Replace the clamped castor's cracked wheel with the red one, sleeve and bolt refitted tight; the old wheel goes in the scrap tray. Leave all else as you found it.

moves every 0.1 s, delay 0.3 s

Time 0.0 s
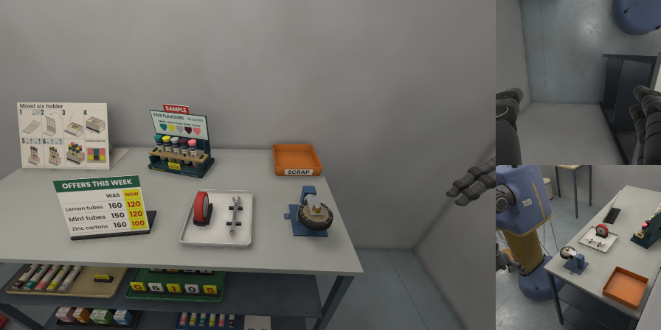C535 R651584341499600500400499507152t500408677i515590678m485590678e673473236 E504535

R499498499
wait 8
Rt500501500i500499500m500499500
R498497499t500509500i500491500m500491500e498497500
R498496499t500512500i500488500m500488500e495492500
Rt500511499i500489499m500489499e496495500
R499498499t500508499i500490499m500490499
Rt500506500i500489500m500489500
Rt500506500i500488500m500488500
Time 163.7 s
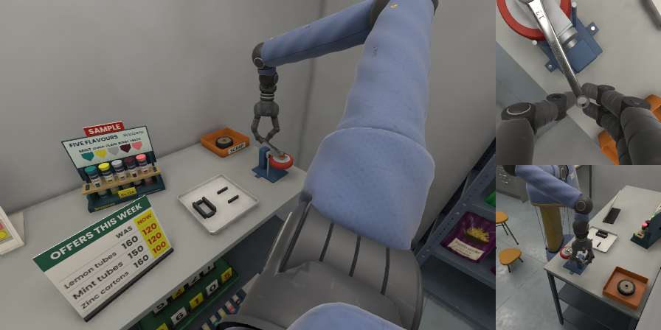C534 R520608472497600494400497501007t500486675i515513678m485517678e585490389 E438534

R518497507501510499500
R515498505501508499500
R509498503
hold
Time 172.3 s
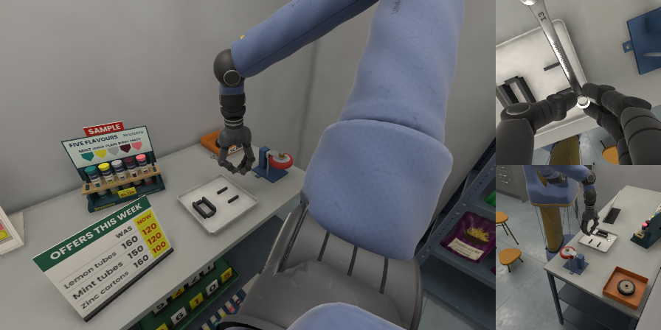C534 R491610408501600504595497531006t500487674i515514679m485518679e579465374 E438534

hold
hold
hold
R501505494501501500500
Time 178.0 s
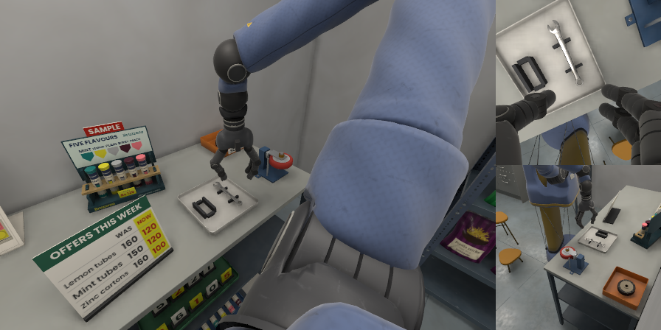C534 R491602393500600507597499524064t500456676i515542678m485542678e584460365 E438534

done
